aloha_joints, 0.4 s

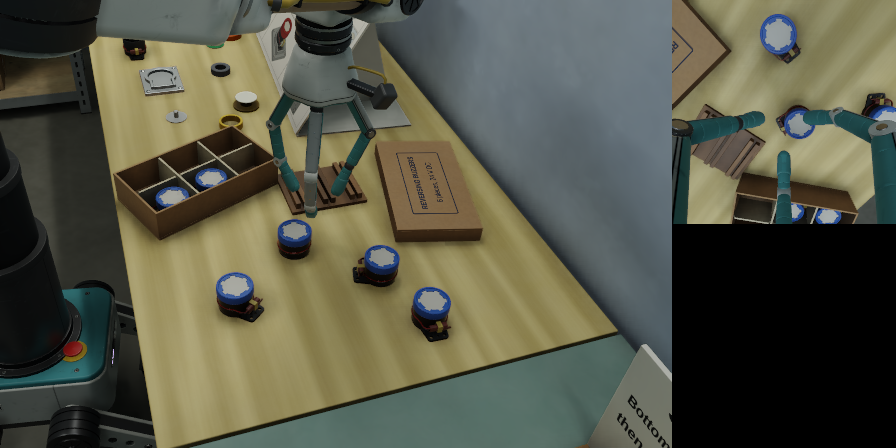R joints 76 54 -96 96 -101 74 29, 486 -236 86, -1 0 -100, -96 -27 1, 48, tips 0 -30 199, 26 15 199, -26 15 199. Torso joints 460. Base. Camera 370 -902 624, 16 74 -66, 98 -16 6
[1.327, 0.940, -1.675, 1.679, -1.757, 1.292, 0.500, 0.27, 0.000, -0.030, 0.199, 0.026, 0.015, 0.199, -0.026, 0.015, 0.199, 0.460, 0.000, 0.000, 0.000]

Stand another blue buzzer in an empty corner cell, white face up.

[1.324, 0.912, -1.644, 1.390, -1.686, 1.273, 0.090, 0.27, 0.000, -0.030, 0.199, 0.027, 0.015, 0.199, -0.026, 0.015, 0.199, 0.460, 0.000, 0.000, 0.000]
